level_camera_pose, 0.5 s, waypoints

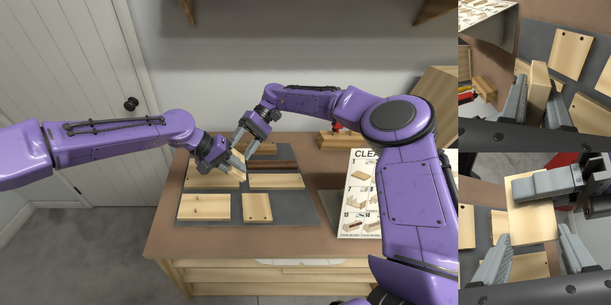R 30 389 425, -56 57 -61, -71 -71 -1, 59. L 27 402 356, 71 71 0, -71 71 0, 22. Base. Head -15 43. Camera 616, 0 68 73, 100 0 0
R508597356444557439429429499059 L507600339571571500429571500022 B500500500 E500500

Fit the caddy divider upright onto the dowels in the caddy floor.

R508597356444557439429429499072 L507600339571571500429571500000
